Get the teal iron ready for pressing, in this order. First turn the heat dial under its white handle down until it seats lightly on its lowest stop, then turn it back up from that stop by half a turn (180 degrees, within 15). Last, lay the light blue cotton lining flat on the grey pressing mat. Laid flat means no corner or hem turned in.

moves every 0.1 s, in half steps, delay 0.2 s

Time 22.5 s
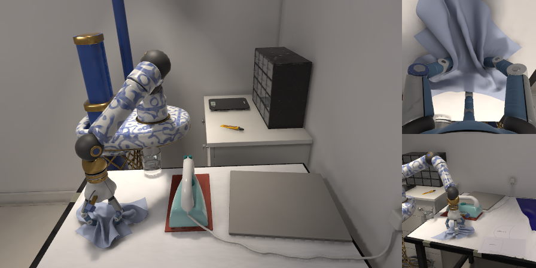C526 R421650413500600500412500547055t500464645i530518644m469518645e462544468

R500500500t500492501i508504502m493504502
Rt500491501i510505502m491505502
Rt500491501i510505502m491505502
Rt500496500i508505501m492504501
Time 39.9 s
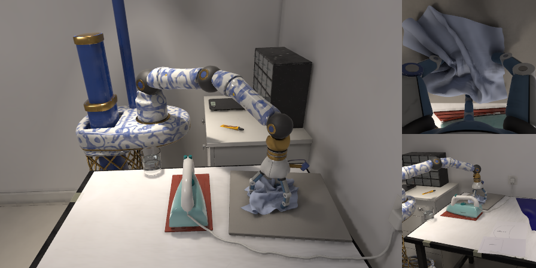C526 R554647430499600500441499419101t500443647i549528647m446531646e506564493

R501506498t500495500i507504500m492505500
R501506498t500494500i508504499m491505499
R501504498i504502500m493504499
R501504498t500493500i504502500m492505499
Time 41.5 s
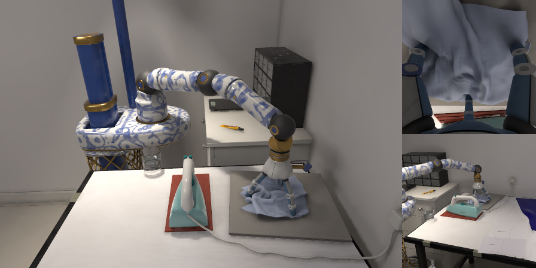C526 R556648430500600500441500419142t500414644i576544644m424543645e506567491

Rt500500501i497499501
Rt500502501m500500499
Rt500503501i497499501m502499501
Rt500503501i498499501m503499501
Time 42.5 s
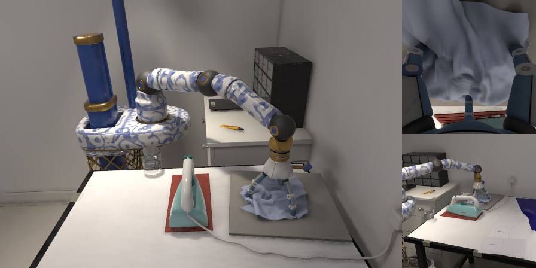C526 R557648430500600500441500419142t500417645i571541646m428542645e506567491

Rt500501501i499499501m502499502
R500516500t500493497i508505496m494504497
Ri507504496m495503497
R498514499t500496499i507504497m495503498
Rt500499500i503501499m498501500
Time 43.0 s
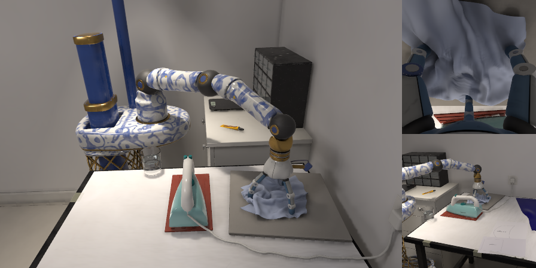C526 R557648430500600499441500419142t500415645i570541646m429542646e506568491

R497516501i503501499m497501499
R497522501t500501501i501500500m499500500
R498524499500500500500t500497497i506503496m493503496
R498520499t500498498m494502497
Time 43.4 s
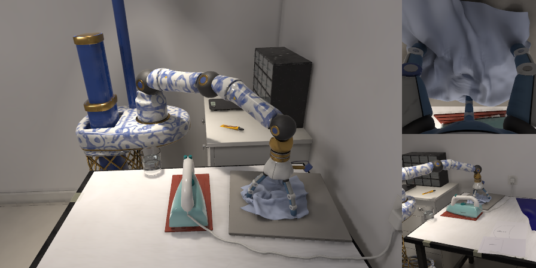C526 R557649430500600500441500419142t500412643i576544644m425544644e506568491

R498516499t500495495i507504494m491504494
R500512500t500489492i510506491m488506490
Rt500483485i515509486m483509485
R500506500t500479480i520512482m479512481
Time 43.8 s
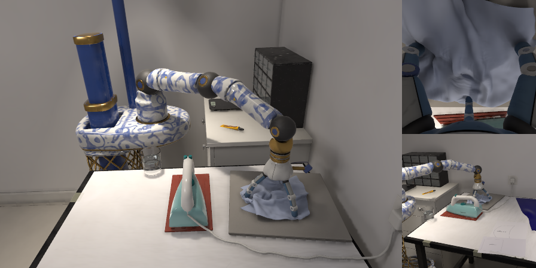C526 R556649430500600500441500419142t500408640i581547639m419547640e505569491

Rt500486487i513508489m489507490
Rt500494497i507504495m497503497
Rt500496499i501500499m505498504
Rt500498499i499499501m503498502
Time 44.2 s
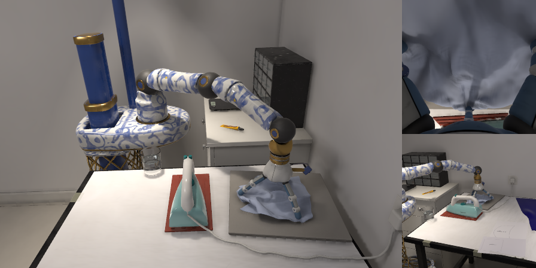C526 R556651430500600500441500419142t500394627i596556628m400558624e506569491

hold
hold
Rm497502496
R500498500
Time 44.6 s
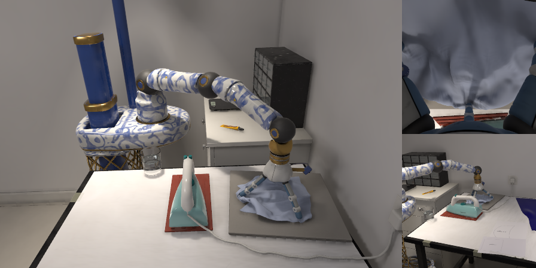C526 R556651430500600500441500419142t500391627i596555628m408553633e506569491

R500490500498504496500
R500480500497510494500t500499500
R498466503495516488500
R495458504493520484500
R487456511492524482500
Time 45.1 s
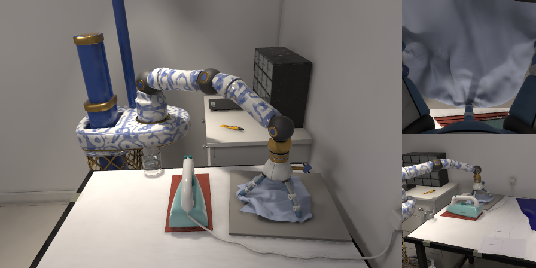C526 R557648430503600498437500422142t500391627i596555628m408553633e506561494

R479462516492526482500
R467472520492526482500
R459480527494526483500
R454484531494524483500
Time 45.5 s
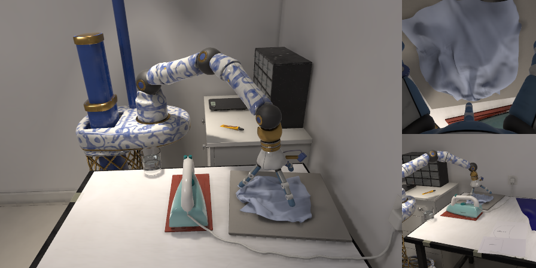C526 R554639432516598491425506434142t500391627i596555628m408553633e505542503

R454486531492524482500
R452486530492526482500
R455486529494526483500
R461488523495520485500
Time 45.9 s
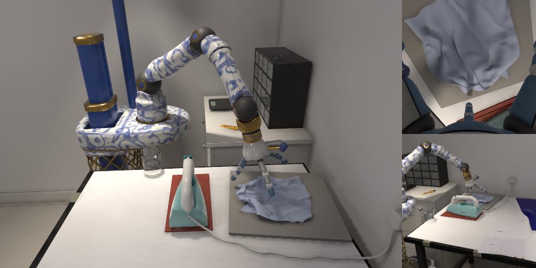C526 R545635437527594481416514448142t500391627i596555628m408553633e497526509

R471492518496516491500
R482496510499510495500
hold
hold
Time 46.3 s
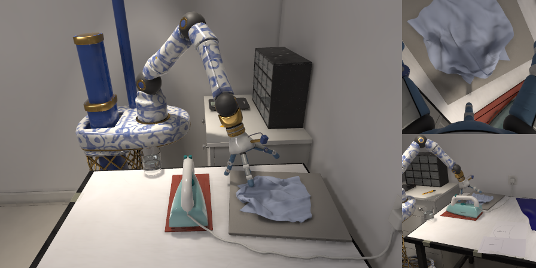C526 R537633442533591473410521461142t500391627i596555628m408553633e490519510

hold
hold
Rt500511509i493497507m500499500
Rt500542525i470485521m520488515
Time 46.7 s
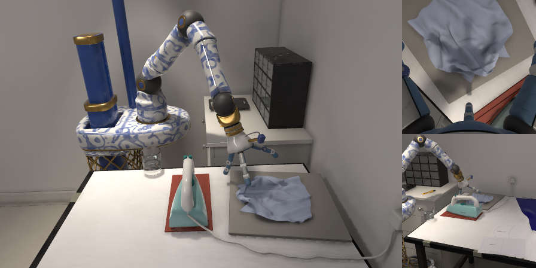C526 R537633442533591474410521461142t500391627i596555628m408553633e490519510

Rt500575528i440469528m549471524
Rt500598512i431464521m559466520
Rt500602482i441470508m552469510
Ri465482500m535479501
